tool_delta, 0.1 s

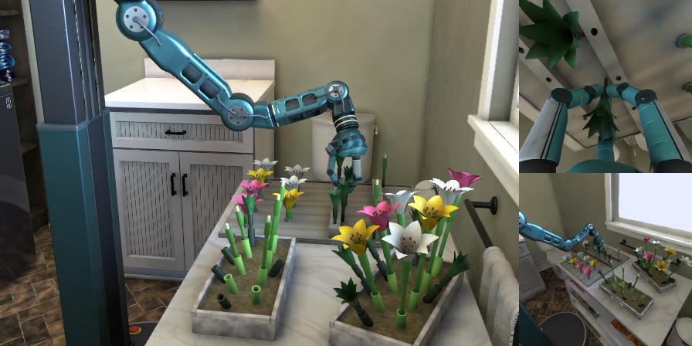R 230 510 1405, 0 100 0, -38 0 93, 6, tips 0 -13 151, 9 5 151, -10 6 151. Base. Camera 585, 0 32 95, 100 0 0

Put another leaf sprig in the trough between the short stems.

R501499473500500500494t500510495i487492492m513493492
